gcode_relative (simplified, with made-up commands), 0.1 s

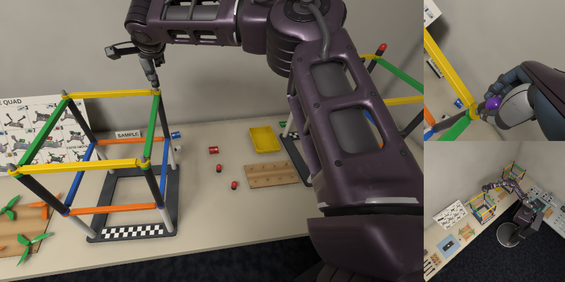R 653 -83 1183, 5 -6 -100, 100 0 5, 13, tips 13 25 105, 20 49 105, 4 53 105, -8 36 47, -18 35 43. Base. Head -23 47. Camera 125 -33 1480, 63 -26 -73, -39 -92 0

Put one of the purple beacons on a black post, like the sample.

G91 G1 X-0.1 Y0.2 Z-0.8 A0.0 B0.0 C0.0 S0.0
